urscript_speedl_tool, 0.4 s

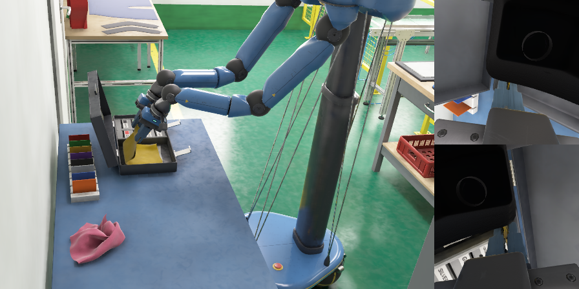R -246 977 1806, -49 85 -20, -83 -53 -19, 9. L -222 977 1706, -53 85 -4, 83 53 19, 2. Base. Camera 1102, 4 50 87, 100 -8 0

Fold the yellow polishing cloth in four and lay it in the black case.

speedl(in_tool([-0.002, -0.088, 0.012, -0.11, 0.00, -0.01]), a=5) # right
rq_move(239) # right
speedl(in_tool([-0.001, 0.088, 0.013, 0.11, 0.00, 0.01]), a=5) # left
rq_move(252) # left
set_base([0.000, 0.000, 0.000])
